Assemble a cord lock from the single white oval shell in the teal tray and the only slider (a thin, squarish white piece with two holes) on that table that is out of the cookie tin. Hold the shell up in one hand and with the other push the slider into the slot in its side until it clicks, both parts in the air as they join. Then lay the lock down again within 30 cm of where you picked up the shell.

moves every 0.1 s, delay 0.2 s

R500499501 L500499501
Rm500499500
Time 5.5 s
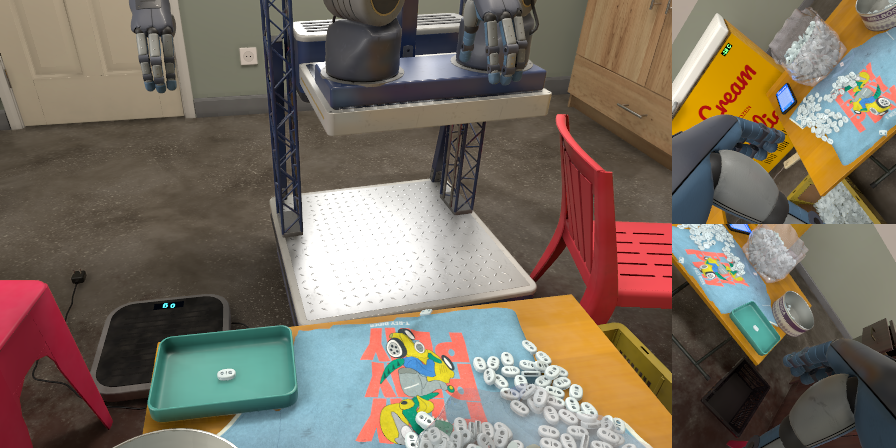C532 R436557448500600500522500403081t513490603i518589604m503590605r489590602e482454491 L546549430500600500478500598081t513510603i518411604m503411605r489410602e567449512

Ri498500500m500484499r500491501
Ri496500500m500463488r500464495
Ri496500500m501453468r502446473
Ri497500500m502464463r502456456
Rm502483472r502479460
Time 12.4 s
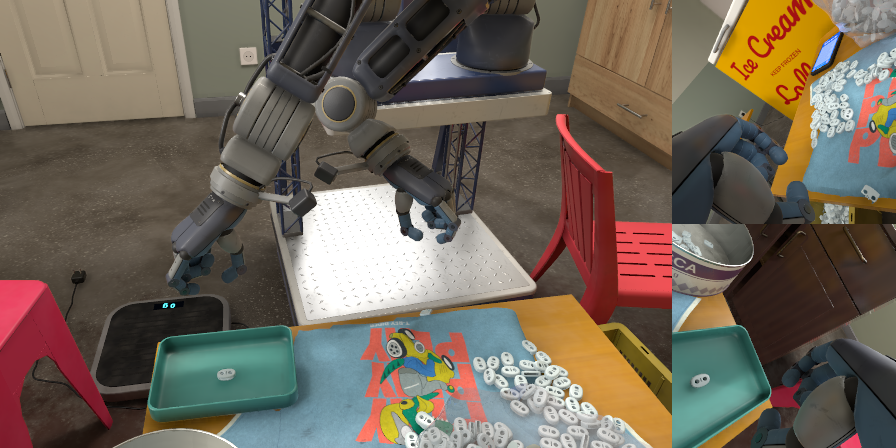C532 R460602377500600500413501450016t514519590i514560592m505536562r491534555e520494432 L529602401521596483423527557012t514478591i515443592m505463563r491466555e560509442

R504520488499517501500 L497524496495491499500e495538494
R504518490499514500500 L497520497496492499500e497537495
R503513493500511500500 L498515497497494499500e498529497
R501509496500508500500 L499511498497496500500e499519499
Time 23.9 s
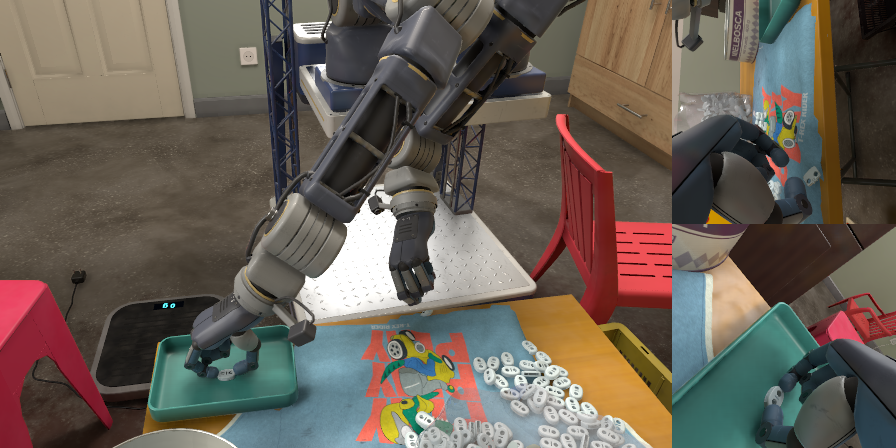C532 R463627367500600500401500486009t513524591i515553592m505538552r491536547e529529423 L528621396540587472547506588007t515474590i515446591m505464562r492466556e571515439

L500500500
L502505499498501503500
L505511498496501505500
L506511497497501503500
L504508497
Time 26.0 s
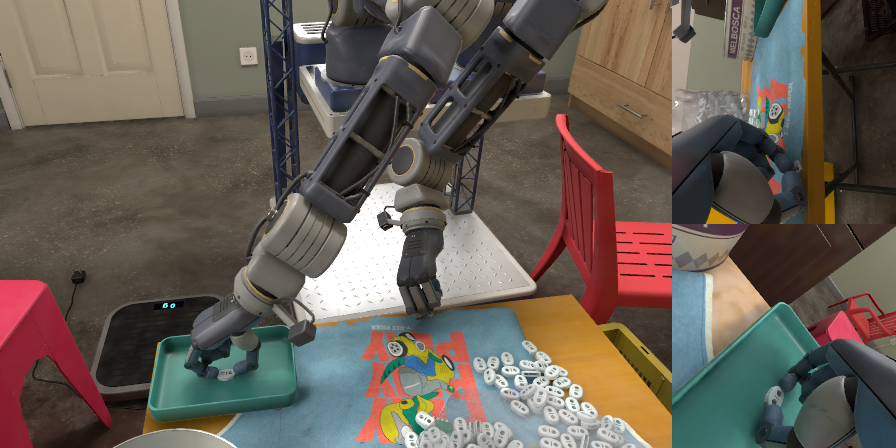C532 R463627367500600500401500486009t513524591i515553592m505538552r491536547e529529423 L530627394536588469548511587000t515467590i516455592m505464562r492466556e573521437

Li501504499
Lt500496500i501505499
Lt500495500
Li500504498
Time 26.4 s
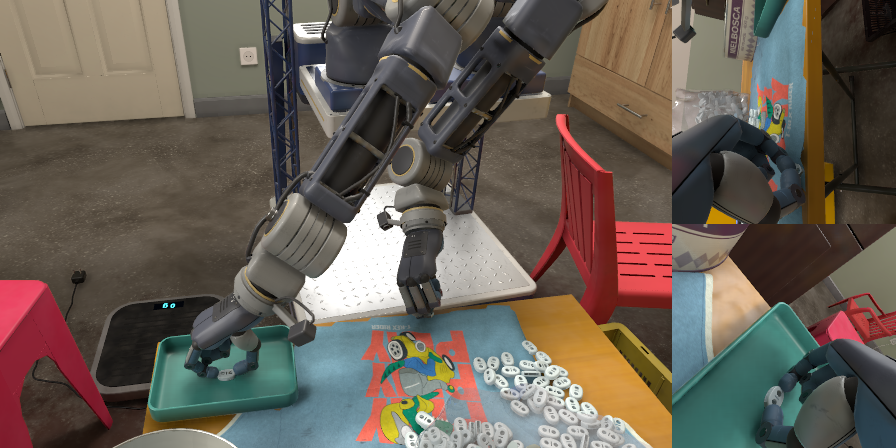C532 R463627367500600500401500486009t513524591i515553592m505538552r491536547e529529423 L530627394536588469548511587000t514465591i517457592m505464562r492466556e573521437

Lt501494499
Lt501495496i500505496r500500499
Lt502492494i501508494m500500498r500500498
Lt503490493i503511492m500500497r500500497
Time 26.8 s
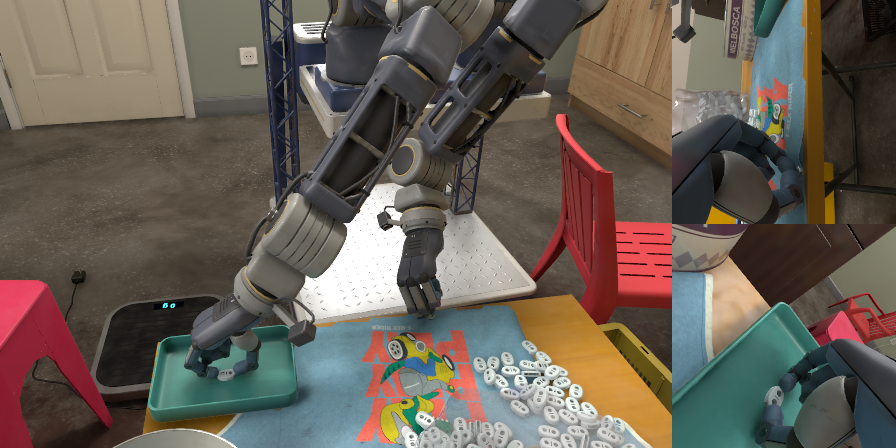C532 R463627367500600500401500486009t513524591i515553592m505538552r491536547e529529423 L530627394536588469548511587000t513465592i516457593m505464562r492466555e573521437

Li502510493
Rt501506497 Lm500500497r500500498
Lm500500497r500500498
Lr500500498
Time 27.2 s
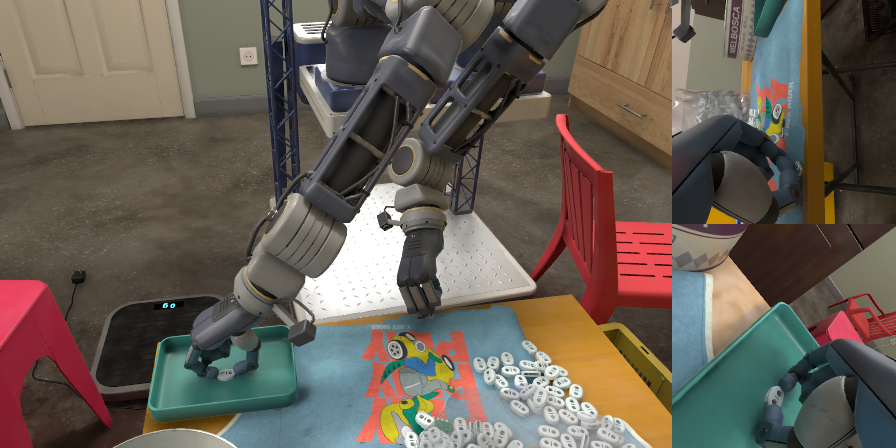C532 R463627367500600500401500486009t513524591i515553592m505538552r491536547e529529423 L530627394536588469548511587000t513464591i516457592m505464559r492466553e573521437

Lm500500497r500500498
Lr500500498
Lm500500497r500500498
Lr500499498
Lm500499498r500499498
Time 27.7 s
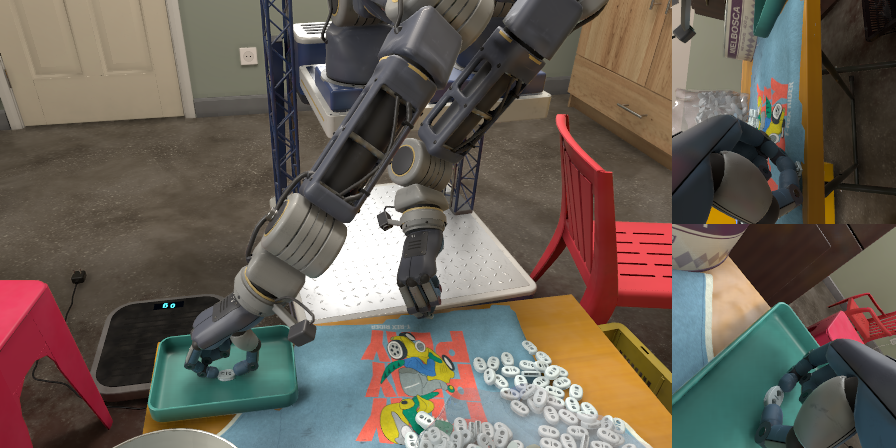C532 R463627367500600500401500486010t514524591i515553592m505538552r491536547e529529423 L530627394536588469548511587000t513464591i516457592m505464554r492466549e573521437

hold
Lm500499499r500499499
Lr500499499
Lr500499499
hold
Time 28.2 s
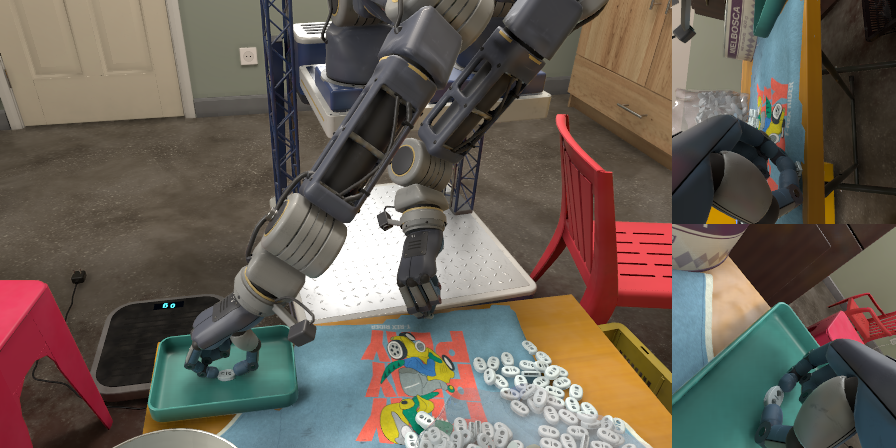C532 R463627367500600500401500486010t514524591i515553592m505538552r491536547e529529423 L530627394536588469548511587000t513464591i516457592m505462553r492464547e573521437

hold
hold
hold
hold
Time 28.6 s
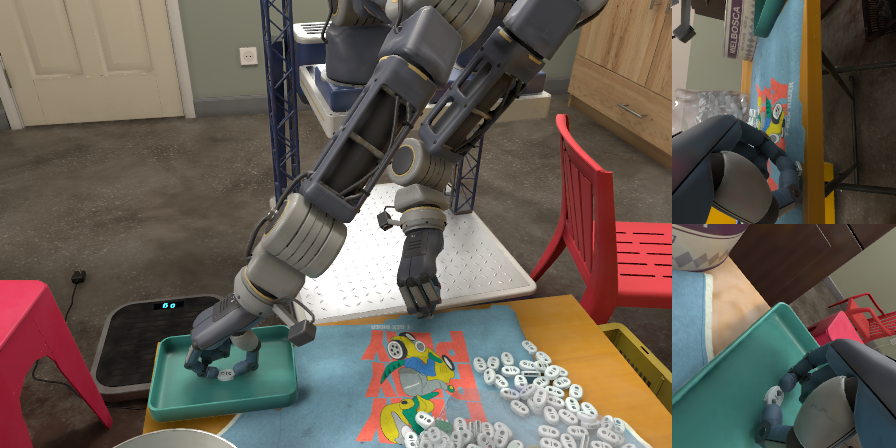C532 R463627367500600500401500486010t514524591i515553592m505538552r491536547e529529423 L530627394536588469548511587000t513464591i516457592m505462553r492464547e573521437

hold
hold
hold
hold
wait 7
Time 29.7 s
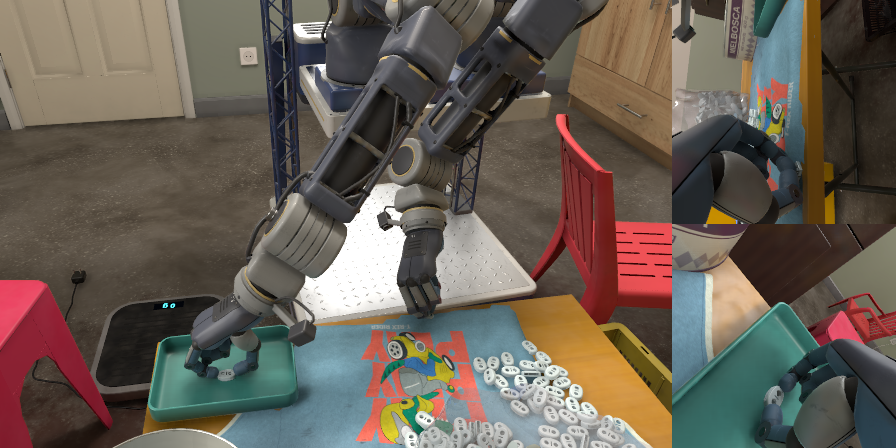C532 R463627367500600500401500486010t514524591i515553592m505538552r491536547e529529423 L530627394536588469548511587000t513464591i516457592m505462553r492464547e573521437

hold
hold
hold
hold
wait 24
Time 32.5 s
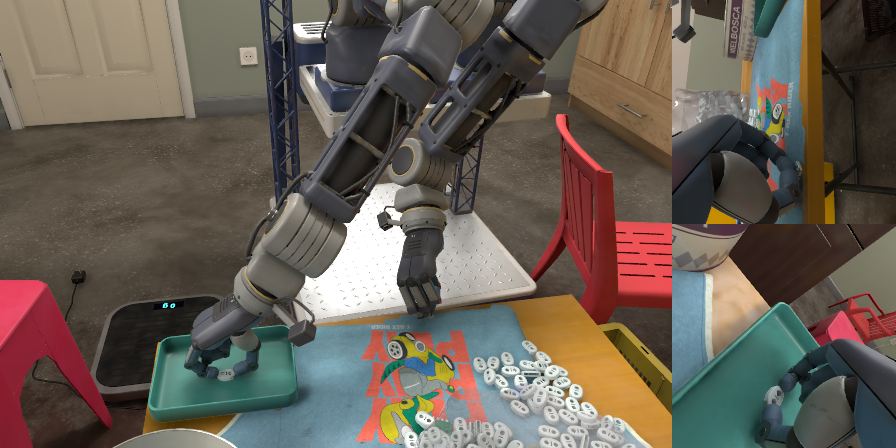C532 R463627367500600500401500486010t514524591i515553592m505538552r491536547e529529423 L530627394536588469548511587000t513464591i516457592m505462553r492464547e573521437

hold
L500497501
L500495501500499501500
L500491501499493503500
L500488502499486505500
L500486503500483506500
L500487503500484505500t502495497i501504497
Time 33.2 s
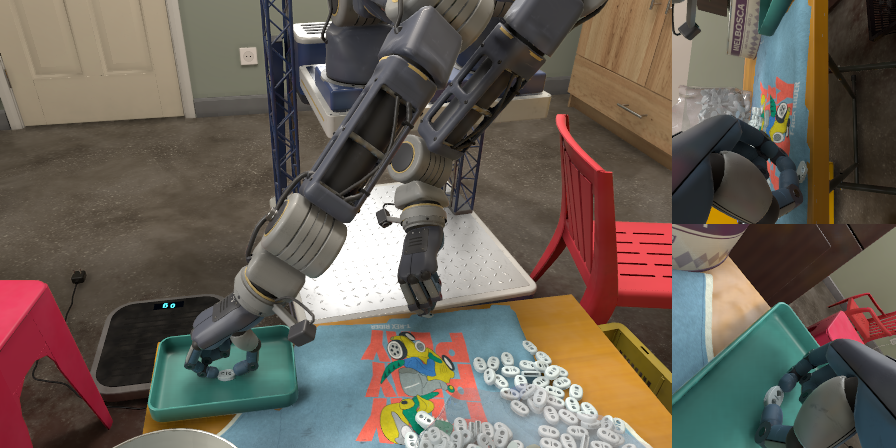C532 R463627367500600500401500486010t514524591i515553592m505538552r491536547e529529423 L530624395536589471541513590000t513464591i516457592m505462553r492464547e573519438

L500492501500490503500t501498498i500501498m500500501r500500502
L499496500500496501500m500501504r500501504
Lt501497498i500502498
L500499501
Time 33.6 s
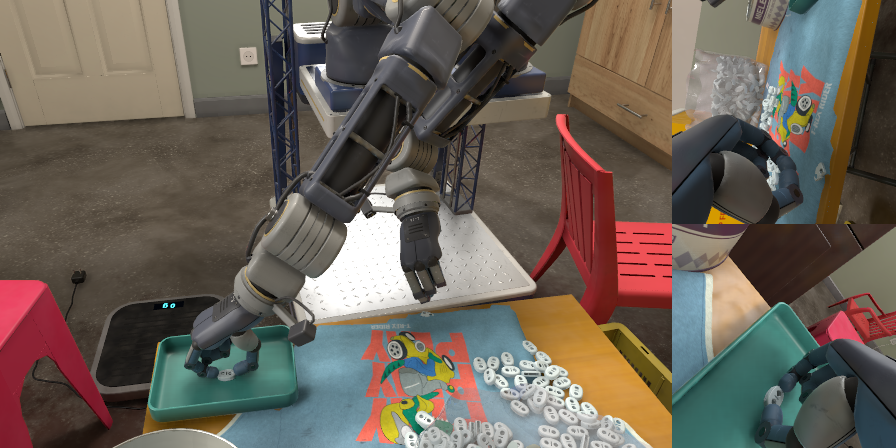C532 R463627367500600500401500486010t514524591i515553592m505538552r491536547e529529423 L530620395535591477522515596000t513465591i516457592m505462553r492464548e572517438

L501500501500499500500t501498499i501502499
L500500501499496502500t501501499i500498499m500500502r500501502
L500499500499492503500t501508500i499492500m500500504r500501503
L500499499500487505500t501513500i499488500m500500505r500501504e500508498
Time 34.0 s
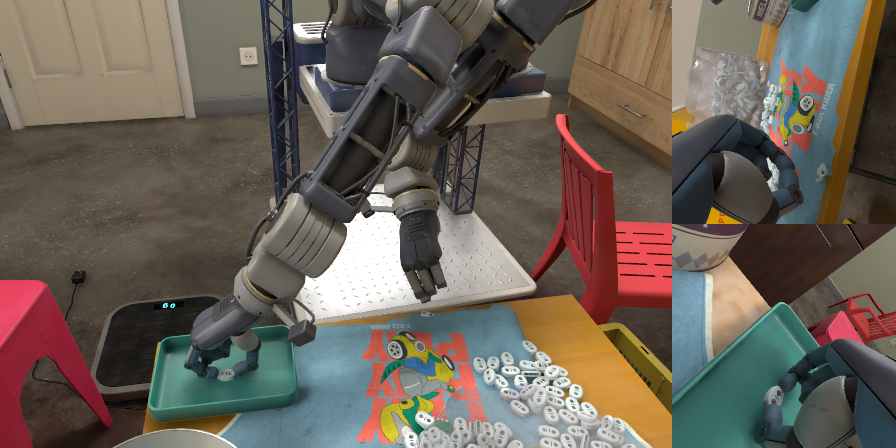C532 R463627367500600500401500486010t514524591i515553592m505538552r491536547e529529423 L530620396535591478520515597000t513465591i516456591m505463557r492465551e572518438

L500499500500485506500m500500504r500500503
L500500500499484506500i499494500r500500502
L500500499499483506500t500502500
L500499499500483506500
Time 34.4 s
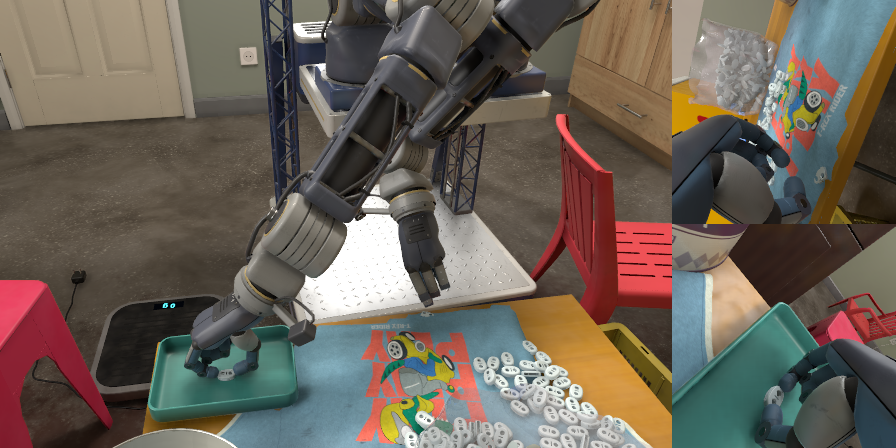C532 R463627367500600500401500486010t514524591i515553592m505538552r491536547e529529423 L530621396532593484500517599010t514476590i515445591m505464562r492466555e571521437

L500499500500483506500
L499499500500483506500t500499500i500501500e499511498
L500500500499484505500
L501500500499484505500
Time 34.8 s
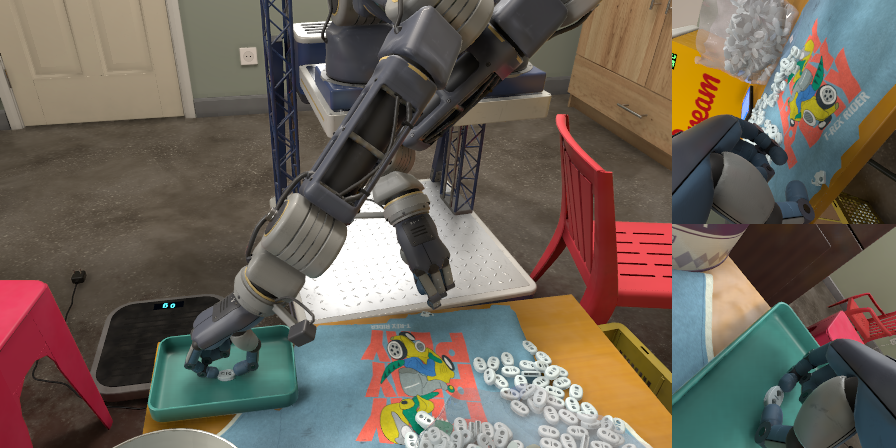C532 R463627367500600500401500486010t514524591i515553592m505538552r491536547e529529423 L529621395526596491473516595011t514477590i515444591m505464562r492466555e570524437

L500499500500483506500
L500499500500483506500
L500500499499484506500
L500500499499484506500
